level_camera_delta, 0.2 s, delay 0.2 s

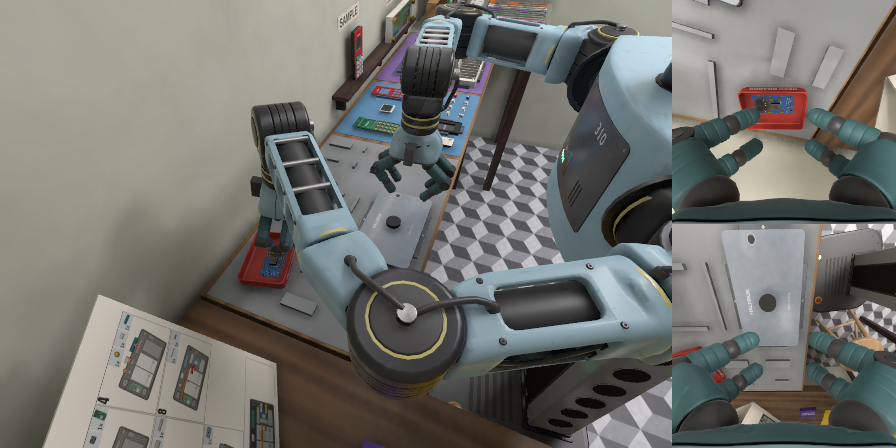R 114 448 497, -2 100 -4, 91 0 -41, 44, tips 19 -30 115, 19 30 114, -19 30 114, -19 -30 114. L -119 469 418, -15 99 3, -16 0 -99, 43, tips 19 30 114, 19 -30 114, -19 -30 114, -19 30 114. Base. Camera 586, -4 73 68, 100 5 0

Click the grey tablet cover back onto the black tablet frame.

R500499500500500500499t500500500i500500501m500501501r500500501 L512492494499500499501t500500500i500500500m500499500r500501500 B500500500
